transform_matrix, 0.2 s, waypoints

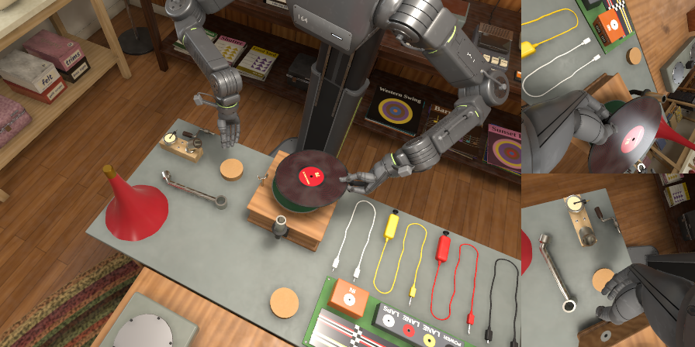R 472 -57 172, 56 50 -67, -50 -45 -74, 19, tips 12 23 105, 18 55 106, 3 55 105, -10 55 102, -23 57 92. L 374 294 230, 51 -85 -13, -26 -30 92, 0, tips 15 -36 103, 18 -45 105, 6 -43 104, -10 -39 101, -22 -41 91. Base. Camera 869 400 989, -41 -32 -85, -65 76 3
right matrix: 0.668 -0.495 0.555 0.472 -0.744 -0.448 0.496 -0.057 0.003 -0.744 -0.668 0.172; gripper: 0.019; thumb: 0.012 0.023 0.105; index: 0.018 0.055 0.106; middle: 0.003 0.055 0.105; ring: -0.010 0.055 0.102; little: -0.023 0.057 0.092
left matrix: 0.818 -0.264 0.512 0.374 0.436 -0.298 -0.849 0.294 0.376 0.917 -0.129 0.230; gripper: 0.000; thumb: 0.015 -0.036 0.103; index: 0.018 -0.045 0.105; middle: 0.006 -0.043 0.104; ring: -0.010 -0.039 0.101; little: -0.022 -0.041 0.091
base: 0.000 0.000 0.000

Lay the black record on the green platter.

right matrix: 0.668 -0.496 0.554 0.472 -0.744 -0.448 0.496 -0.057 0.003 -0.744 -0.668 0.172; thumb: 0.012 0.024 0.105
left matrix: 0.887 -0.282 0.365 0.376 0.287 -0.281 -0.916 0.285 0.361 0.917 -0.169 0.209; thumb: 0.016 -0.075 0.072; index: 0.014 -0.015 0.085; middle: 0.004 -0.034 0.101; ring: -0.009 -0.036 0.100
